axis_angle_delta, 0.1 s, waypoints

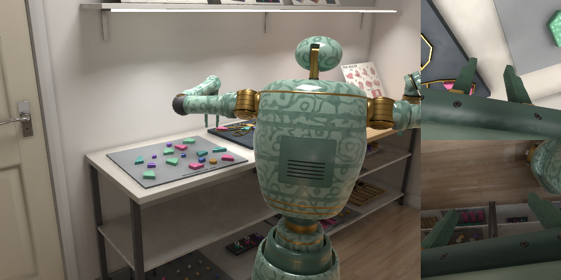R 399 -401 152, 0 0 -100, -87 49 0, 110. L 483 481 80, 0 0 -100, -25 97 0, 43. Base. Camera -1323 6 638, 91 24 -32, 26 -97 0

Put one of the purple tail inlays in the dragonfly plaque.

right position: 0.0 0.0 0.0; rotation: 0.68 0.12 0.72 0.9
left position: -1.5 1.9 0.0; rotation: 0.06 0.04 1.00 5.4; gripper: 4.3
base: 0.0 0.0 0.0
